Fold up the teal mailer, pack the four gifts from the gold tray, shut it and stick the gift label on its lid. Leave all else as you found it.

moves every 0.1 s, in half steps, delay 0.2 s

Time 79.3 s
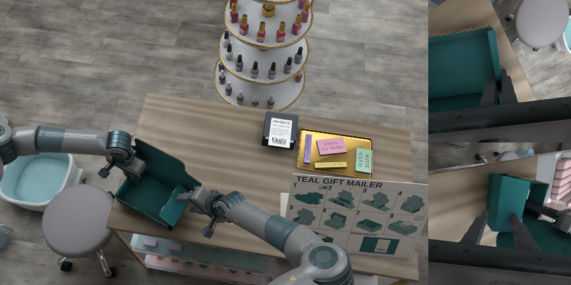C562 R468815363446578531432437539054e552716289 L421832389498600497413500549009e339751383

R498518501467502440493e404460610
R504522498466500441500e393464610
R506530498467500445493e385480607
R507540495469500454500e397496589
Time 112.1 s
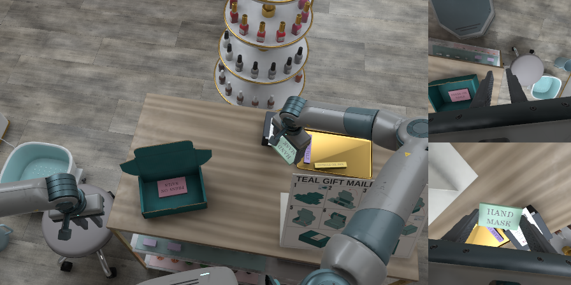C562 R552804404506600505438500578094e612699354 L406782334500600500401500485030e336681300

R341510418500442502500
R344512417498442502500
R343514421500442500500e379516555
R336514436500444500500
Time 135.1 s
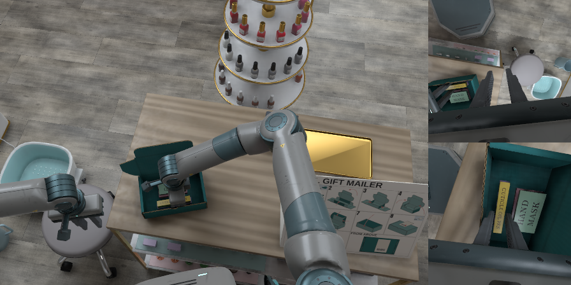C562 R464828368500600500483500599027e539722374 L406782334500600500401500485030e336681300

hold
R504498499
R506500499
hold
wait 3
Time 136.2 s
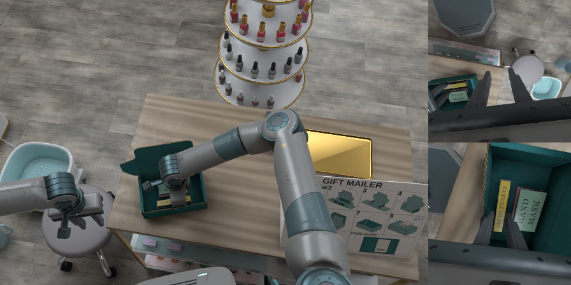C562 R465825368500600501483499599031e541720375 L405783337503600498402502479042e336682300

R550374506494500517500e611424508 L485522632471436461500
R558366508490500537500e662436495 L489522633470432459500
R568366518486502548500e697446477 L495522625470432459500
R578374530486502550500 L496522618470430459500
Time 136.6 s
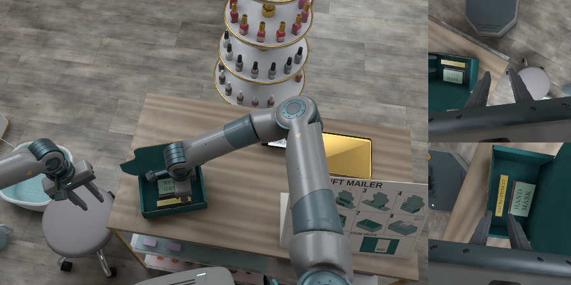C562 R469808369495600500483500599036e548710377 L403787355522597487413513452042e337687303

R582388556486502548500 L501520606472430457500
R578404579489500545500 L501520596472430457500
R554422603490500541500 L505520587472430457500
R525442617490500537500 L509520577470430459500
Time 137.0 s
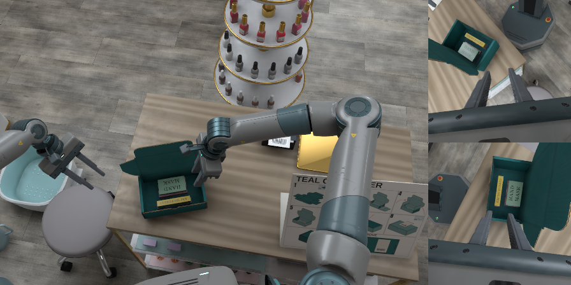C562 R481789375469595492483502599036e580702372 L402790374549585484443518420042e341698309

R498462608492502527500 L515520566468430459500e523574515
R482480588496502518500 L520520559470432459500
R481488553500500510500 L541518551473438462500
L560516545478446469500
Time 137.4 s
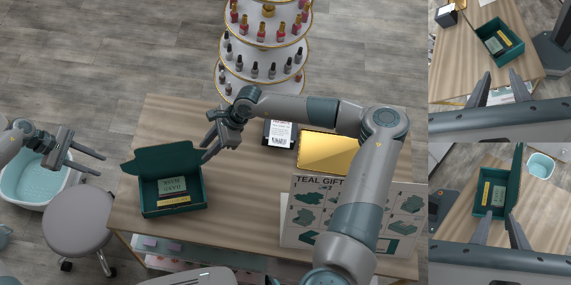C562 R485780395451586487483505598036e593705366 L404794388574567496487509401042e345713313

R496496507 L576514536482458476500
L580508529487470483500
L560506516492482488500
hold
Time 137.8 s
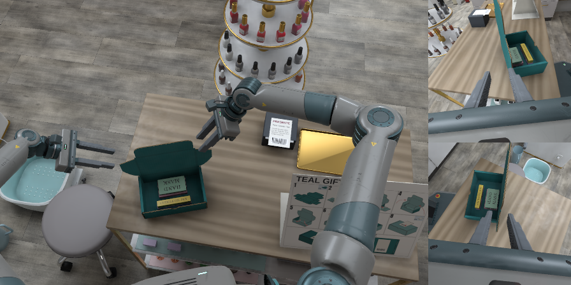C562 R483779398449585487482504598036e592706366 L413797394582556509511499401042e347719312

hold
L504498499
hold
hold
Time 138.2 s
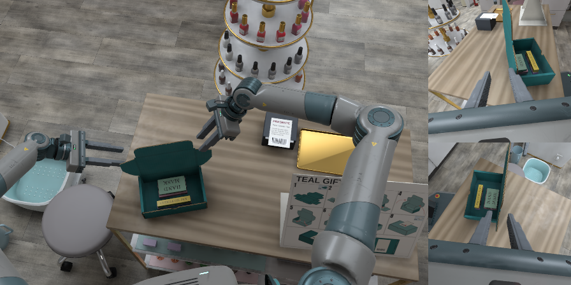C562 R483779398449585488483504598036e592706367 L418797396584553512517496402042e348722313

hold
R491520496500502500500
R477542491
R464562488 L502498498
R460566488e461536512
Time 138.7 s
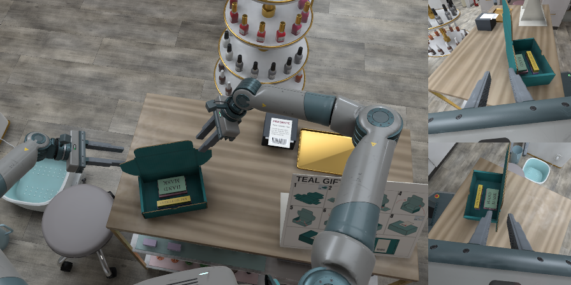C562 R482782398449585488483504598036e591707367 L418797396584553512517496402042e348722313

R466554489500500502500e461530512
R475538491
R487520495
R493510496500500500464 L501496494
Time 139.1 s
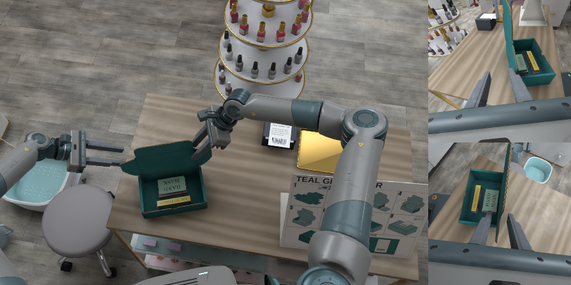C562 R476791396449585487483504598036e586711368 L418798396584553512517496402042e348723313

L506496481
L511496466e485488485
L519496455e481488482
L526496454
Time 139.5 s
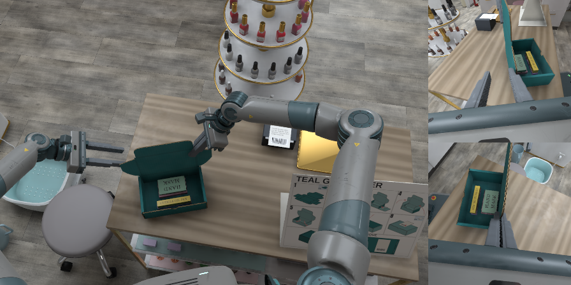C562 R475793396448585487483505598002e584713369 L419797395584553512517496402042e348722312

L537496461
L546496467
L552496474
L555496483
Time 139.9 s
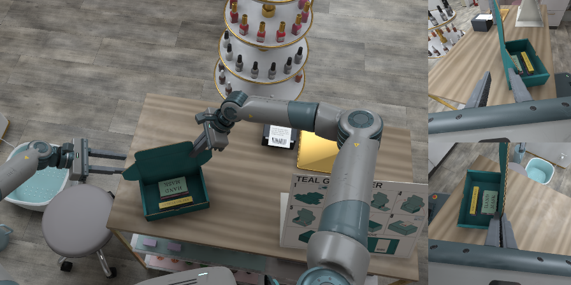C562 R475793396449585486481505598003e584713369 L422797388584553513517496402042e344720308

L553496489
L552496494
L552498505
L550498514
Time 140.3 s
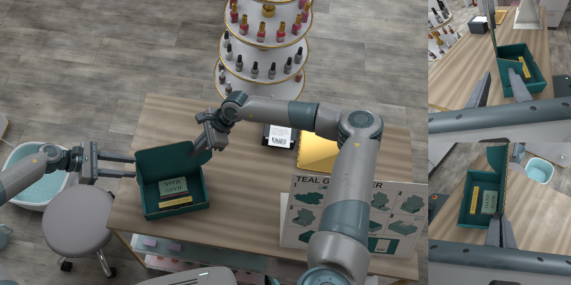C562 R475793396449585486482505598002e584713369 L430797386584553512517496401042e344720308

L545500521
L538498522
L525498515
L515498507
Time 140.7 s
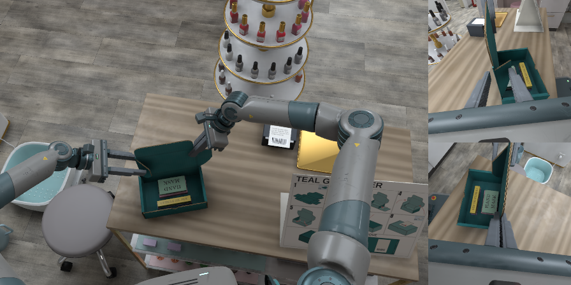C562 R475793396448585487483505598002e584713369 L438797388584553512516496401042e347720312

hold
hold
hold
L500498498500498500460
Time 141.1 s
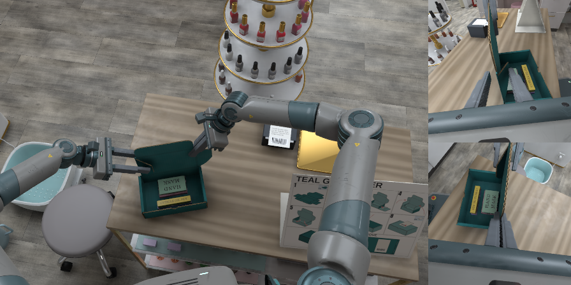C562 R475793396448585487483504598002e584713369 L440797390584553512517496401042e349721314

L500498498500498500460
L500498498500500500468
hold
R505498497500502500522 L500498500
R509494498
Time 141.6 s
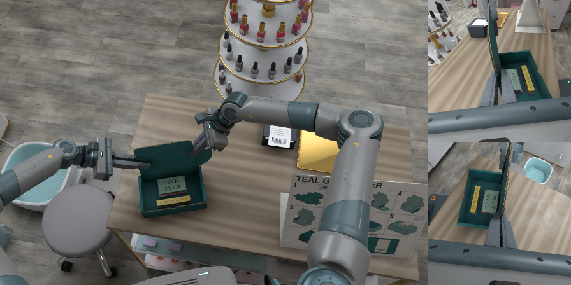C562 R475793396448585487483504598002e584713369 L440797389584553512516496401008e349721314

R520478502500500500523
R540456506
R556444516500500500506
R565446530
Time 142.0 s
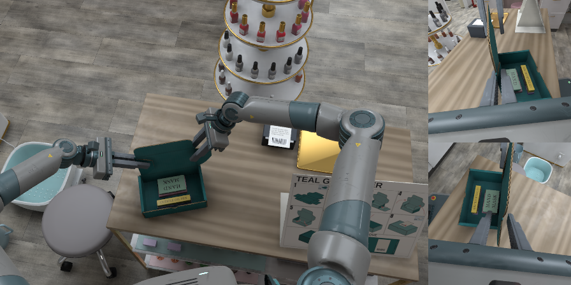C562 R476792396448585488484504599036e585712369 L440797390584553512517496401008e349721314

R563468543
R551496559
R533526556
R518552540
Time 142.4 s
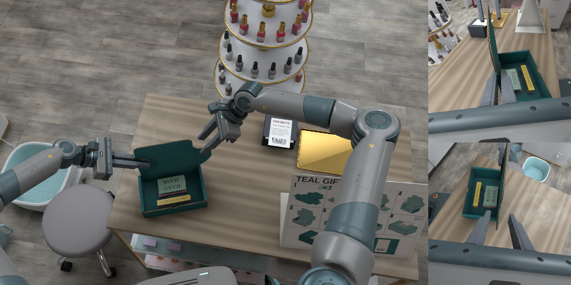C562 R485784401448585488484504599042e592709366 L440797390584553512517496401008e349721314

R506560520
R501552504
R500534488
R502520470
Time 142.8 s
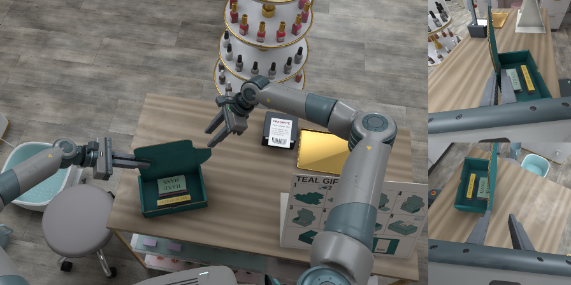C562 R490791408448585487483505598042e591713366 L440797390584553512516496401008e349721314

R501506457e513496495
R494500448
R484496448
R473496452
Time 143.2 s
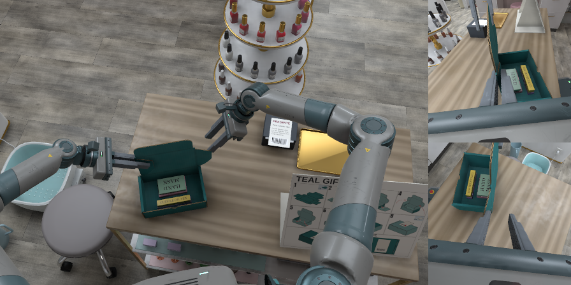C562 R490795405448585488484504599042e592715365 L440797390584553511516496401008e349721314

R466496458
R460496465
R457496471
R456496475
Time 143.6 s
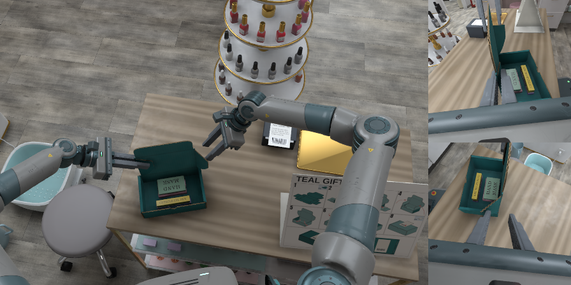C562 R486795397448585488484504599042e592714365 L440797389584553511515496401008e349721314

R455498481
R453498492
R451498500
R456498507
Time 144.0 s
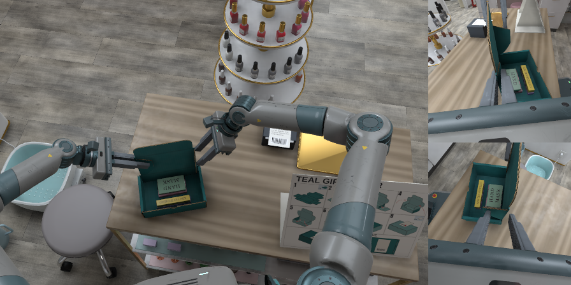C562 R480795394449585488483504599042e589714367 L440797390584553512516496401008e349721314

R464498505
R479498504
R492498498504500501460 L503498495504498501500
R500498492512500502460 L504498491510498502500
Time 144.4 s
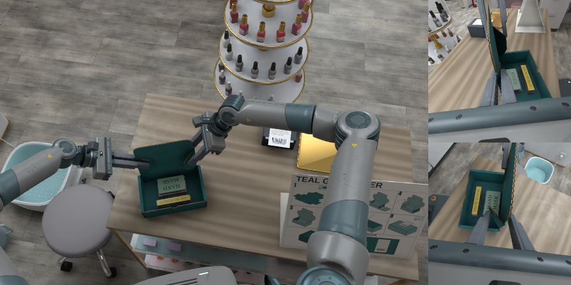C562 R473795395449585487483505598042e583714369 L440797390584553512517496401008e349721314

R505500485522500504465e522486494 L506500483520500504500
R505502475532500504500e528486492 L504500478531498506500
R506502469540502506500e533488488 L506502473538498506500
R507504465544502507500 L506504469542498506500
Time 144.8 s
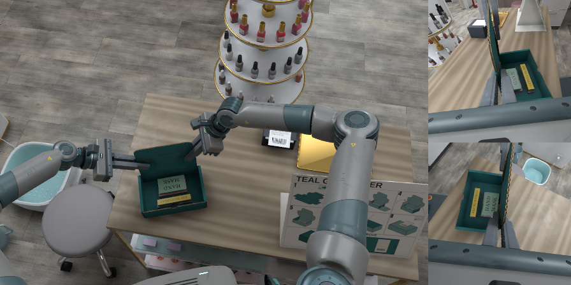C562 R472795394448585491483500599007e583714369 L440797389584553514516501401008e347721312

R504504470537502508500 L505502475536498505500
R502502480 L504502482
hold
hold
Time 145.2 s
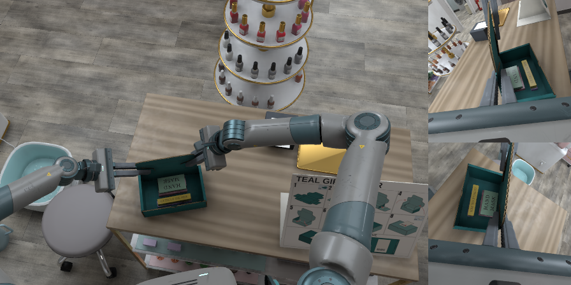C562 R473796389445583512484475595007e590714366 L441798384581552527516526405008e342724304

L500498498
hold
hold
hold
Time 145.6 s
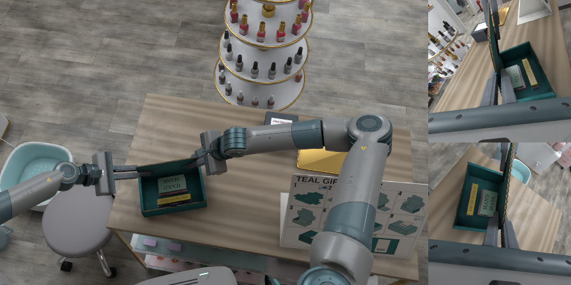C562 R473796388445582513483473595007e590714366 L441798383581552528515528405008e341724303

hold
R500498498 L500496498
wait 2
R501498496504502503517
R501496494505502503527
R505484487 L500498498
R510468480504502499500
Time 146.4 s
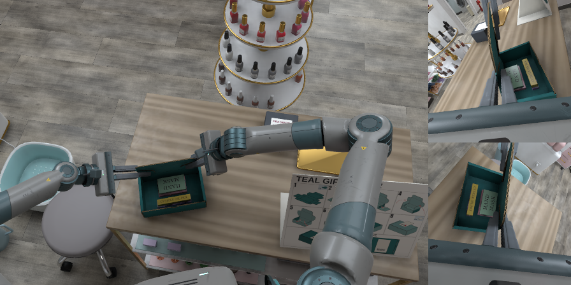C562 R473796388444582513484473595018e590714366 L441798383581551528516527405008e341724303

R515444475505504487500e496458509
R514422472506508473500e470434525
R505400466508512463500e435404540
R491390463507514455526
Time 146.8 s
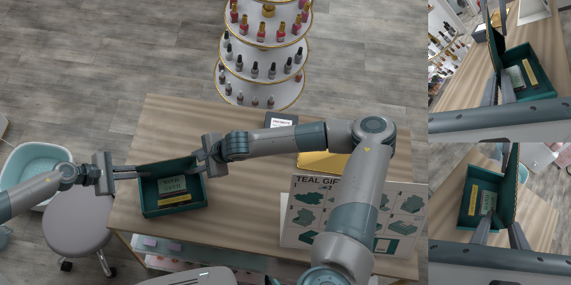C562 R474792386445582516485471594034e592713366 L441798383581551528516527405008e341724303

R470392479508514451500
R452404506509516449500
R438426544508516451500 L500498498502500500500
R431452569507514455506
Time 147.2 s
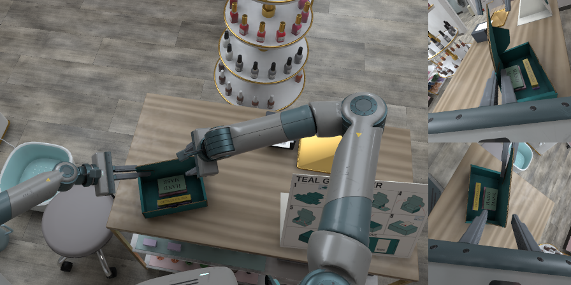C562 R473776381466591523485471594060e579697372 L441798383581551528516527405008e341724303

R434490564504510468500
R444524542502504482500
R468536508496502491500
R489536483489500496500
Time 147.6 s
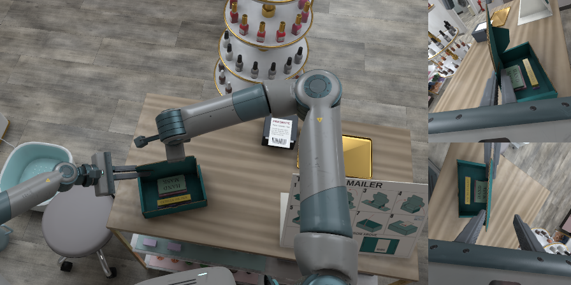C562 R461768391493596528485471595066e547686377 L440798383581551529516527405008e341724303

R498544469478500498500
R499556465468500497500
R501564464460502496500e489554502
R505564464456502495500e485556501
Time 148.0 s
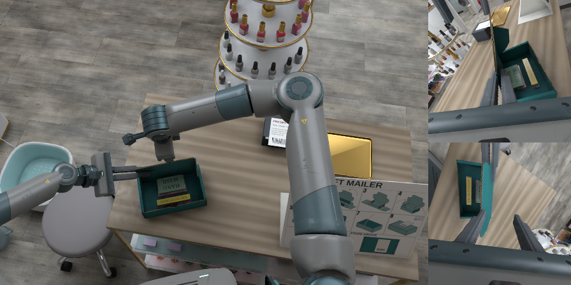C562 R459771390497598522483478596065e544688377 L440798383581552529516528405008e341724303

R506570469458500495500
R505570476464500497500
R503564486
R502554492490502500500
